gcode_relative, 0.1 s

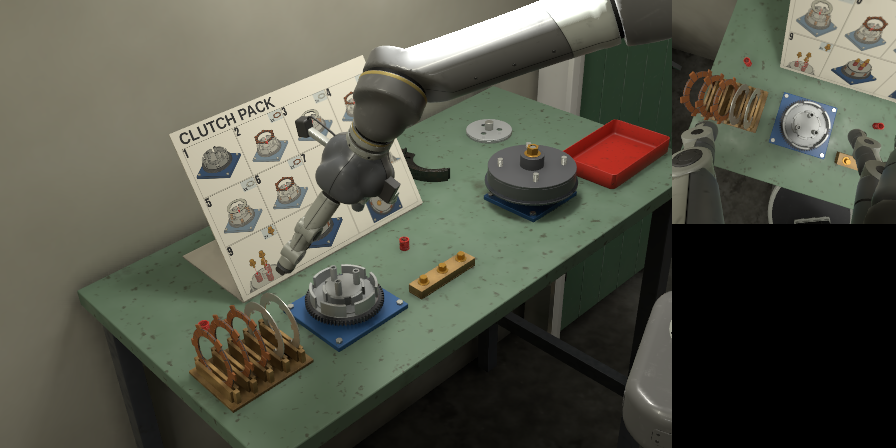R 602 151 197, 45 -4 -89, -12 -99 -1, 152, tips 0 -92 176, 30 125 157, 0 90 178, -30 125 157. Base. Camera 55 1055 897, 42 -72 -55, -88 -46 -7

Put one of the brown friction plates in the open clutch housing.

G91 G1 X5.3 Y8.0 Z-1.2 A4.0 B2.8 C-5.2 S135.8
M100 (thumb) 0.0 3.0 0.2
M100 (middle) 0.0 -3.4 0.1
